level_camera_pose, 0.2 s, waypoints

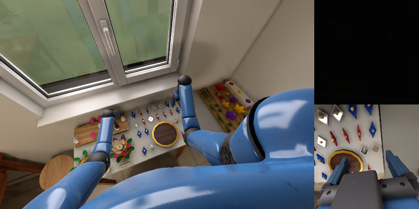R 160 741 506, 0 100 0, 94 0 33, 94. L -345 875 476, -18 86 47, 94 0 34, 34. Base. Camera 1705, 0 83 55, 100 0 0
R540685377500600500594500533094 L414719369482586547594500534034 B500500500

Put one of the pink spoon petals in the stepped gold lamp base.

R540685376 L414719369482586548594500534031
